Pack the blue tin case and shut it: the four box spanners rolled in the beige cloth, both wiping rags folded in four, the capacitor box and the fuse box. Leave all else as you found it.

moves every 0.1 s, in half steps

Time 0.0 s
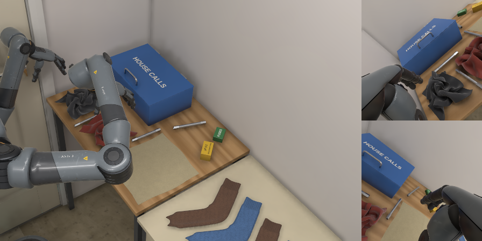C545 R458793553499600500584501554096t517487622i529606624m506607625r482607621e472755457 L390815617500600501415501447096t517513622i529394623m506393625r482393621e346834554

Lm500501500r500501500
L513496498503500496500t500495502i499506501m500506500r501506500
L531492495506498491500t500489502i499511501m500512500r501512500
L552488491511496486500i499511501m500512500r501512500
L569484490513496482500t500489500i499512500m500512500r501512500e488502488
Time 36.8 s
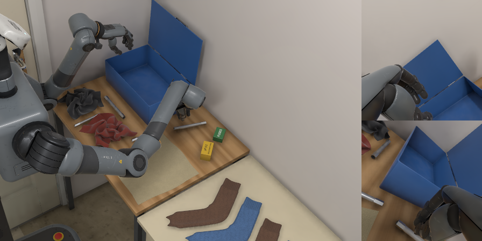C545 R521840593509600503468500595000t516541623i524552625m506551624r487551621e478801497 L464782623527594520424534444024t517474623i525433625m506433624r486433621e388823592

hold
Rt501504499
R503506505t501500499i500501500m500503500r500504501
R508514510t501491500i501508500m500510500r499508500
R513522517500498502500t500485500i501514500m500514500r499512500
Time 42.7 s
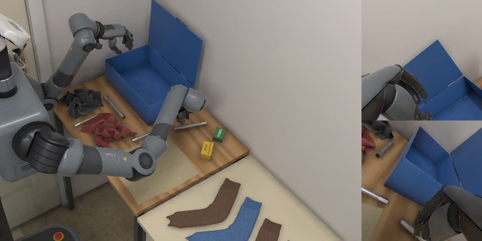C545 R520843592508600504466499594000t517541623i524552625m506551624r487551621e485796491 L463782623527594520424534444024t517474623i525433625m506433624r486433621e388823592

Rt501510496i499493497m500497498
R500500500t501503499i500497499m500499500
Rt500499501i500502501m500499499
Rt500486503i502517504m500492490r500497497
Rt499470503i503534503m500487472r501485479
Rt499456500i504545499m500492458r501484458
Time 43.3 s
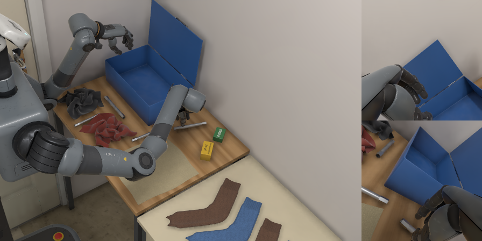C545 R520843592508600503466500594009t516530626i525567628m506542613r487545616e485796491 L464782623527594520424534444024t517474623i525433625m506433624r486433621e388823592

Rt501464498m500500465r500492455
Rt501473496i502523495r499503467
Rt501485496
Rm500502497
Rm500502497r500501499
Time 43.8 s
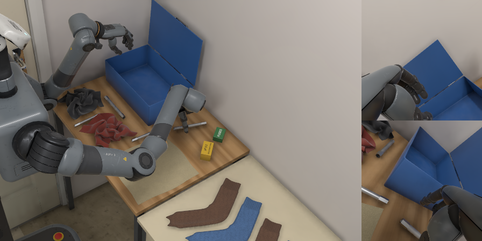C545 R521843592508600503466500594069t517488622i529604624m506543577r487539567e485796491 L464783623527594520424534444024t517474623i525433625m506433624r486433621e388823592

hold
B503500500
B513500500
B527500500
B535500500
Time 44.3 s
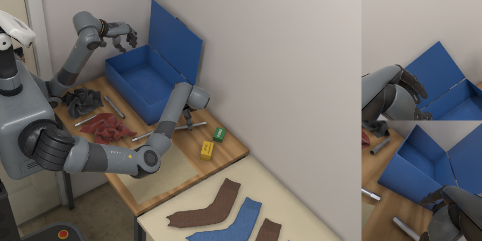C545 R526842596509600504466499594071t517487622i529604624m506544575r487540567e490796495 L469782626528594520425535444024t517474623i525433625m506433624r486433621e393823595

B532500501
B520500501
hold
hold
hold
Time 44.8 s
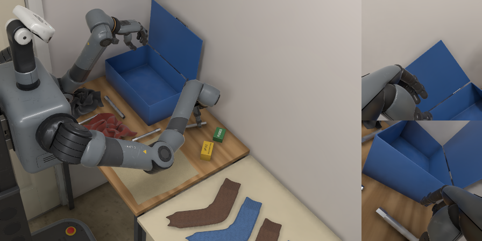C545 R533843600508600503465500594071t517487622i529604624m506544575r487540567e497796499 L476782631528594520424534444024t517474623i525433625m506433624r486433621e401823600

hold
hold
hold
hold
hold
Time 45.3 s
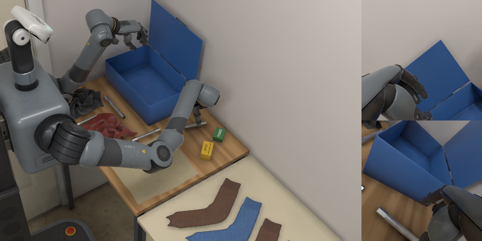C545 R533844601508600503466500594071t517487622i529604624m506544575r487540567e497796500 L476783631527594520424534444024t517474623i525433625m506433624r486433621e401823600

hold
hold
R502506502t500510502i500496501
R502508502t500516502i499491501
R498510500500500502500t500518497i499489500
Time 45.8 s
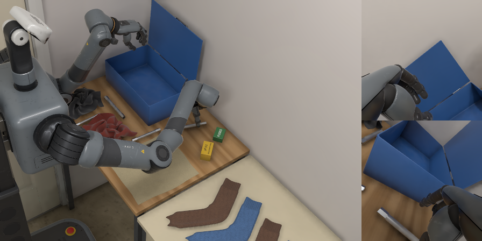C545 R533844601508600503466500594061t517495623i528599626m506544575r487540567e497796500 L476783631527594520424534444024t517474623i525433625m506433624r486433621e401823600

R496510499t500513493i499491499
R498512502500500502500t500512486i499492494
R500514502t500511487i499489487
R497512504498500502500t500511491i499488485
R496512501t500511496i499490489
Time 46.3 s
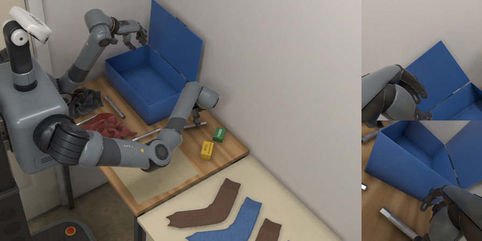C545 R532848601506600502466500594029t517516609i527580614m506544575r487540567e496796502 L476783631527594520424534444024t517474623i525433625m506433624r486433621e401823600

R498512502500500502500t500506499i499490495
R498514502500500502500t500504500i499490499
R498512502500500502500t500502500i499495500
R500512502t500501500i500496500
R498512502500500502500
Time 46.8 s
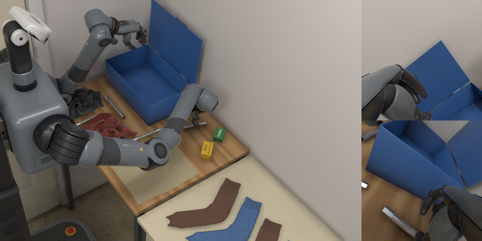C545 R532851601504600502466500594016t517524608i526568609m506544575r487540567e495796503 L476783631527594520424534444024t517474623i525433625m506433624r486433621e401823600

R498512502t500501500
R498510502t500499499i500498499r500501499
R498506502t501503499i500496499m500500498r500501498
R500504500498500502500t500499500i500499500m500499500r500501500
Rt500502500i500498500m500500499r500500499
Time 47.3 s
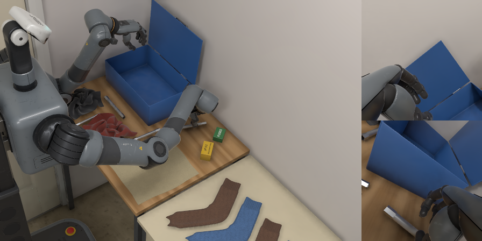C545 R531854602503600501466500594013t518525607i526565608m506544574r487541566e494796505 L476782631527594520424534444024t517474623i525433625m506433624r486433621e401823600

R500500500500500500500i500502501m500500501r500500501
Rt500501500
hold
R502504500500506500500i500501500
R504510503500512500500
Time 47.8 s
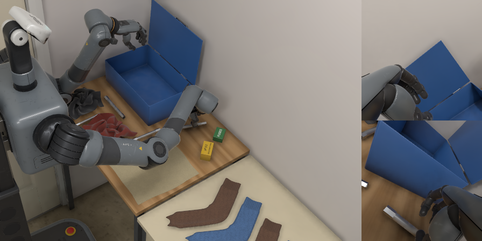C545 R531854602503600501467500594013t517526607i526567609m506544575r487541567e494797505 L476782631527594520424534444024t517474623i525433625m506433624r486433621e401823600

R505516505500520500500
R505522505500524500500
R504524503500516498500
R502522502500508498500
R500520500
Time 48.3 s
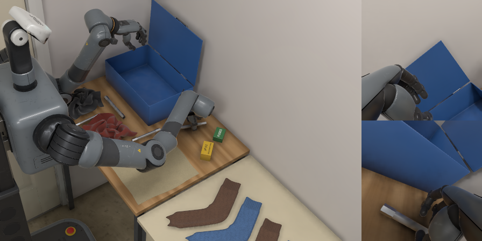C545 R532860603503600500482501598013t517526607i526567609m506544575r487541567e493800504 L476782631527594520424534444024t517474623i525433625m506433624r486433621e401823600

R500516500
R500508500
hold
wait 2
Rt500502500i500497500
Rt500504500i500495500
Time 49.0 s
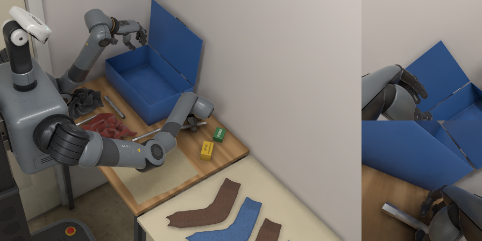C545 R532862603504600500482500598012t518526607i526565609m506544575r487541567e492800505 L476783631527594520424534444024t517474623i525433625m506433624r486433621e401823600

hold
Rt500504500i500495500
Ri500495500
Ri500495500
Rt500502500i500495500
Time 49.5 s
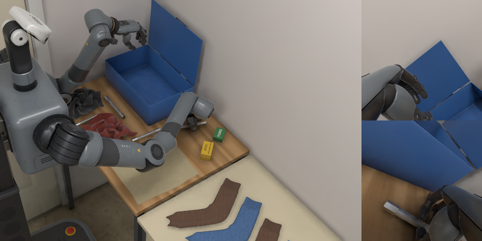C545 R532862603504600500482500598004t518531607i525558609m506544575r487541567e492800505 L476783631527594520424534444024t517474623i525433625m506433624r486433621e401823600

Rt500498500i500499499
Rt500501499i500498498m500500498r500500498
Rt500502499i500498498m500500497r500500497
Rt500504499i499496499
Rm500500497r500500497
Rm500500497r500500497
Rt501504499i500496499m500500497
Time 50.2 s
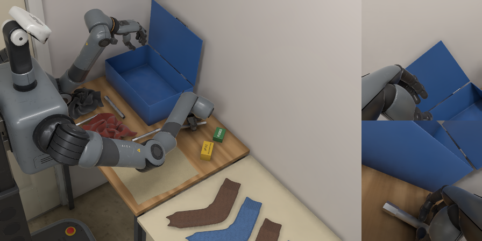C545 R532862603504600500482500598003t517531607i525556609m506544570r487541563e492800505 L476782631527594520424534444024t517474623i525433625m506433624r486433621e401823600

Rm500500497r500500497
R500502500502500500500m500500497
R500504500504502501500
R498504500506502501500i500497498m500500498r500501498
R498506500506502501500
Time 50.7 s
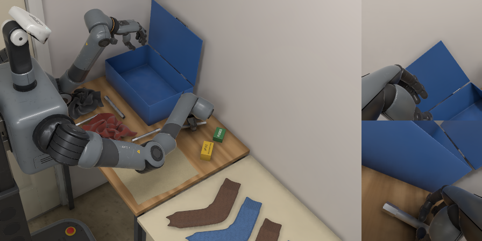C545 R532862603503600503483498599003t517531608i525556609m506544567r487541559e492801504 L476782631527594520424534444024t517474623i525433625m506433624r486433621e401823600

R498508502506502501500
hold
hold
hold
R498500502
R498492502
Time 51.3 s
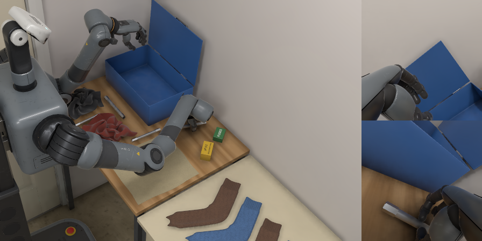C545 R532862603503600505484495599003t517531607i525556608m506544566r487542558e492802502 L476782631527594520424534444024t517474623i525433625m506433624r486433621e401823600

R500484502
R500478500
R498480500
R500480500
R502480500
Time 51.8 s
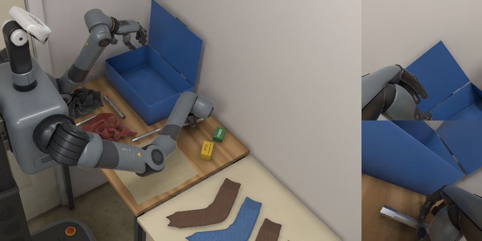C545 R532857603503600505484495599002t517531607i525556609m506544566r487542558e493801501 L476782631527594520424534444024t517474623i525433625m506433624r486433621e401823600

R500482500
R498490500
hold
hold
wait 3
R498500502
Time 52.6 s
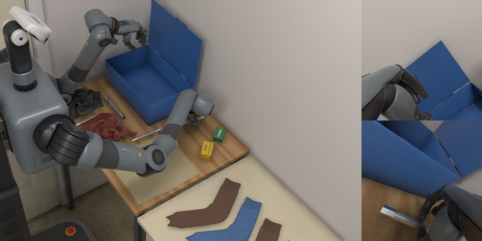C545 R532855603503600505484495599002t517531607i525556609m506544566r487542558e493801501 L476783631527594520424534444024t517474623i525433625m506433624r486433621e401823600

hold
hold
R500498500
hold
B496500500
B483500501
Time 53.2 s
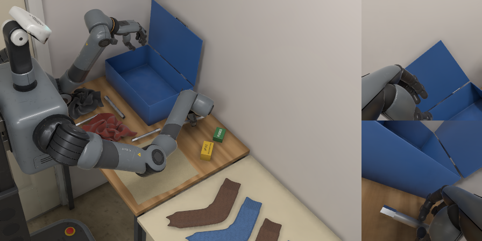C545 R531855603503600505484495599002t517531607i525556609m506544566r487542558e493801500 L475783630527594520424534444024t517474623i525433625m506433624r486433621e400823600

B468500501
B459500501
B461500501
B470500502
B486500501
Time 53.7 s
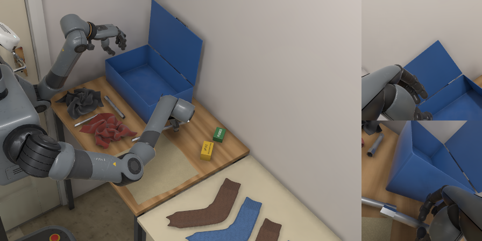C545 R513853593504600506484495598002t517531607i525556609m506544566r487542558e477801491 L457781619528594521425535444024t517474623i525433625m506433624r486433621e384823590

hold
hold
hold
hold
hold
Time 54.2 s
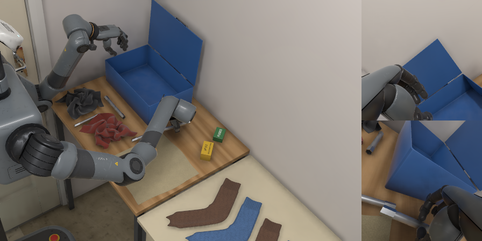C545 R515854593503600506484495599002t517531607i525556609m506544566r487542558e477801491 L458782620528594520425534444024t517474623i525433625m506433624r486433621e384823590

hold
hold
hold
hold
R496496487500508500500
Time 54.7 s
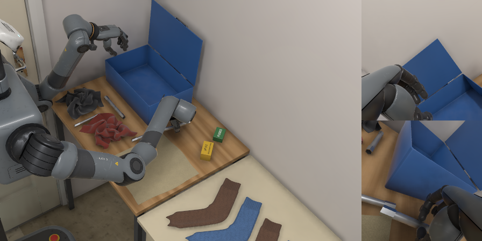C545 R515854593503600505484495599002t517531607i525556609m506544566r487542558e477801491 L459782620527594520425534444024t517474623i525433625m506433624r486433621e384823590

R494496477500516498500
R490496464498522498500
R487494457498526500500
R486492453500530498500
R486492453500530498500
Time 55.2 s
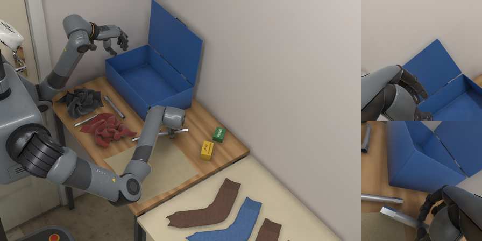C545 R513853584505600504506496600002t517531607i525556609m506544566r487542558e475809476 L459783620527594520425534444024t517474623i525433625m506433624r486433621e384823590

R486492453498530498500
R488492455498530498500
R488494455498530500500
R486494455498530500500
R486494455498530498500
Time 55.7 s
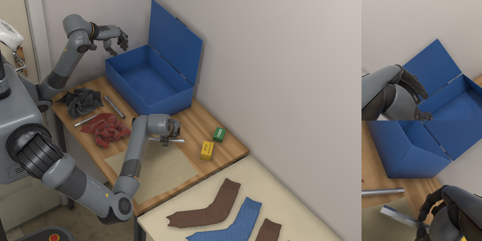C545 R509851569508600501537496593002t517531607i525556609m506544566r487542558e469816463 L459783620527594520425534444024t517474623i525433625m506433624r486433621e384823590

R485496457498528498500
R481500460498530498500
R478504466498530498500
R475506467498530498500
R475506469498530498500
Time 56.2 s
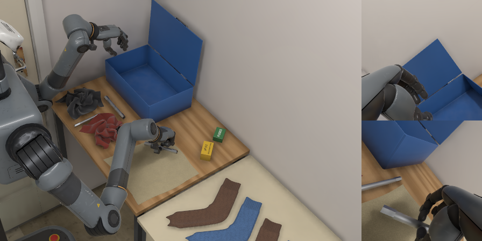C545 R503851559509600498562496579002t517531607i525556609m506544566r487542558e460822456 L459783620527594520425534444024t517474623i525433625m506433624r486433621e384823590

R475506469498530498500
R477508470498530498500
R477508468498528498500
R475506467498530498500
R475506469498530500500
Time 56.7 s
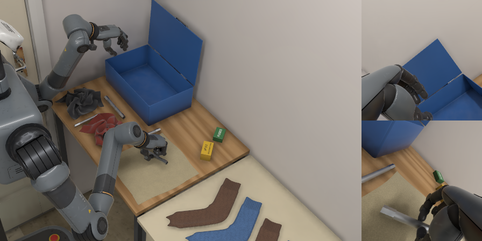C545 R497853550510599494582495558002t517531607i525556609m506544566r487542558e451827453 L459783620527594520425534444024t517474623i525433625m506433624r486433621e384823590

R475508469498530500500
R477508468498530498500
R477506470498528498500
R480506474498522498500
R485504481498518500500
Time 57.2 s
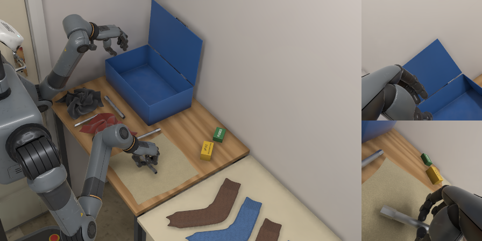C545 R491855542509599491593494536002t517531607i525556609m506544566r487542558e442830452 L459782620527594520425534444024t517474623i525433625m506433624r486433621e384823590

R494502491500510500500
hold
hold
hold
R500502500
R500506500e507498497
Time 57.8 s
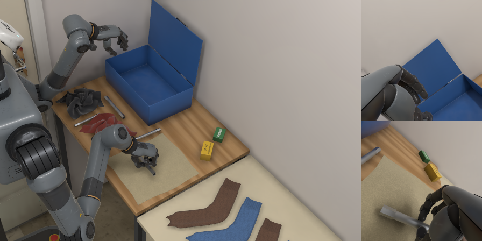C545 R490855541509599491594494533002t517531607i525556609m506544566r487542558e441830452 L459782620527594520425534444024t517474623i525433625m506433624r486433621e384823590

R500512500
R502514500
R502514500
R500512500
R500512502
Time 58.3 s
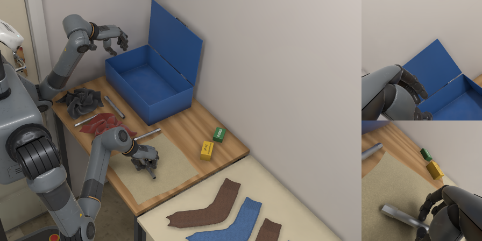C545 R491859541509599491594494533003t517531608i525556609m506544566r487542558e441830451 L459782620527594520425534444024t517474623i525433625m506433624r486433621e384823590

R500510500
R500504500
hold
hold
R500502500
R500504500
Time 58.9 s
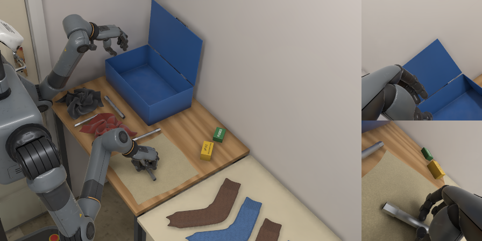C545 R491860541509599491594495533003t517531608i525556609m506544566r487542558e441830451 L459783620527594520425534444024t517474623i525433625m506433624r486433621e384823590

hold
hold
hold
R500500500t500502500i500498499
Rt500500499i500499500
Rt500499500i500501500
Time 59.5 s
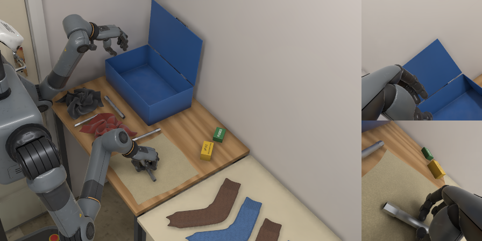C545 R491861541509599491594495533003t517531608i525556609m506544566r487542558e441830451 L459783620527594520425534444024t517474623i525433625m506433624r486433621e384823590

Rt500498500i500502500
Rt500497500i500503500
Rt500497500i500504500
Rt500495500i501508500m500500503r500499503
Rt500498500m500500506r500499505
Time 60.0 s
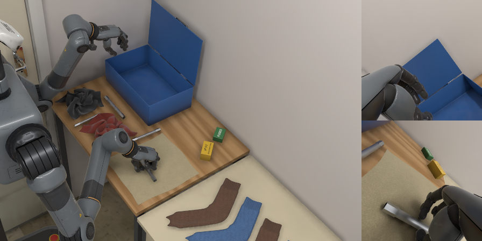C545 R491861541509599491594494533009t517527608i525561609m506544566r487541559e441830451 L459783620527594520425534444024t517474623i525433625m506433624r486433621e384823590

Rm500500506r500499506
Rm500500506r500499505
Rr500500504
hold
hold
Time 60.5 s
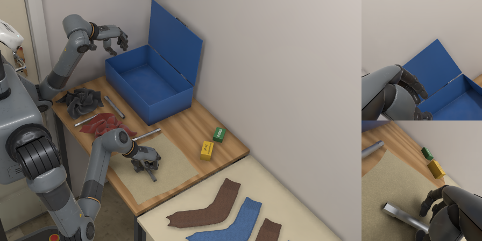C545 R491861541509599491594494533013t517526608i526566609m506544574r487540566e441830451 L459783620527594520425534444024t517474623i525433625m506433624r486433621e384823590

R500476500
R500452500
R498442500
R498446500
R500468500
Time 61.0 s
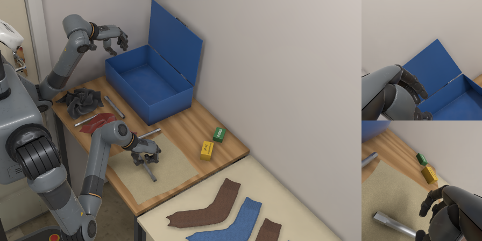C545 R491849541509599491594494533013t517526608i526566609m506544574r487541567e443830454 L459782620527594520425534444024t517474623i525433625m506433624r486433621e384823590

R500490500
hold
hold
hold
Lt500504501i501494501m500503498r500501500
Lt500516502i502482502m500515487r501512493
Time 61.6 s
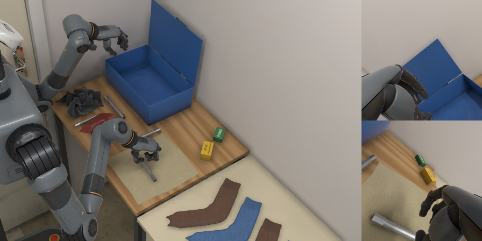C545 R491848541509599491594494533013t517526608i526566609m506544574r487541567e443830454 L459783620527594520425534444026t517475624i526430626m506435623r486434620e384823590

Lt500528501i503471501m500521471r502524477
Lt501531499i503471499m500519460r501526456
Lt500525497i502479497m500509465r500515457
Lt500515497m500503482r500504473
Lm500501494r500499488
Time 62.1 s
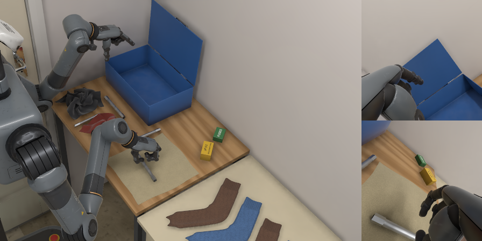C545 R491848541509599491594494533013t517526608i526566609m506544574r487541567e443830454 L459782620527594520425534444068t517511622i529396624m506457578r487461571e384823590

Li500498499m500500497
Lr500499497
Lm500499498
hold
R499500504500496500500 L498506500t500488502i499510502
R501498508500490500500 L494516499500498502500t500484501i498516501
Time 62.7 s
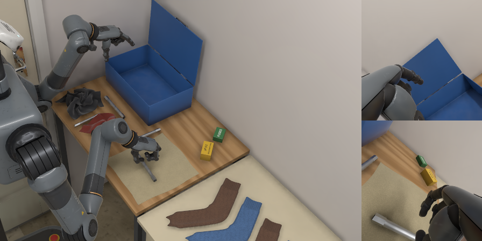C545 R491848542509599491593495535013t517526608i526566609m506544574r487541567e443830454 L458784620527594520425534443063t517507623i528400625m506456575r487460567e383823590

R500496514502480500500e516492491 L490528498t500483497i499516498
R498496522502472500500e519490487 L488538498498496502500t500488492i499512493
R498494524502468500500e518490489 L486546498497494504500t500488485i499511486
R498494524504468503500e518490491 L486546498497496504500t500489487i499511487
R497494526504468503500 L484548497497496504500t500489492i499510491
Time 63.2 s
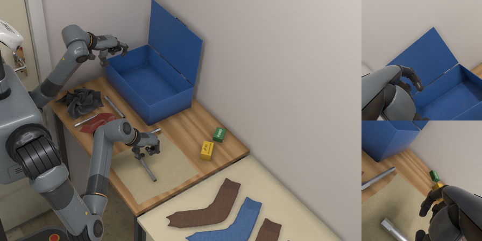C545 R490847548510599495581495559013t517526608i526566609m506544574r487541567e448828452 L455795620524595519426531440029t517485609i527423611m506456575r487460567e375828585

R497494526504468501500 L484546499497496504500t500490497i499510497
R498494524504468501500 L486546498497496504500t500498499i500502499
R498496524502468500500 L486546498497496504500t501496499i500504499m500500498r500500498
R498496524502468500500 L486546498498496502500t500499500i500503500m500500499r500500499
R500494524504468503500 L488548500497494504500t500498500m500500501
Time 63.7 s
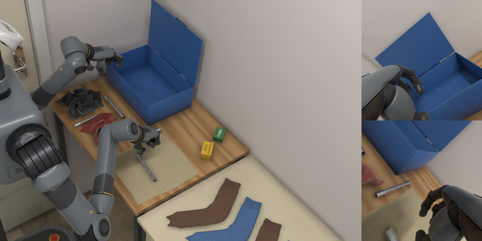C545 R490846555511599501559493580013t517526608i526566609m506544574r487541567e453825450 L451808619521596518428527436018t517478607i526431609m506456574r487460566e365832578

R500494524504468503500 L490548500497494504500t500498500m500500501r500500501
R498496524504468503500 L494548501495496503500i500503499
R497496526504468501500 L496548501495496505500t500494499i499506498m500500497r500500498
R499498528502468500500 L498550502495496505500t500501500i500501500m500500499r500500501
R499502530502468502500 L499548504495496505500t500500501i500498501m500500501r500500501e476500498
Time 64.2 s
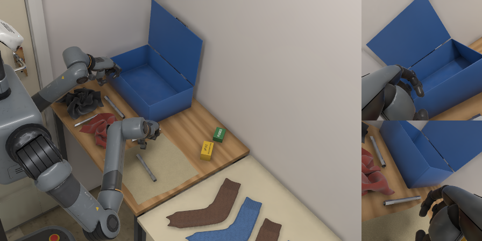C545 R489845563508599506532492594013t517526608i526566609m506544574r487541567e460821451 L450821620516598514430521432012t517474607i526435608m506456573r487460566e358834573

R498506532502468502500 L499548504495496505500t500501501m500500502r500500501e475498506
R498508534502468502500 L499550504495496505500m500500501e480500500
R498512536501468504500 L499548504495496505500
R499514538501468504500 L501548504495496505500
R499514538501468504500 L503548505495496505500
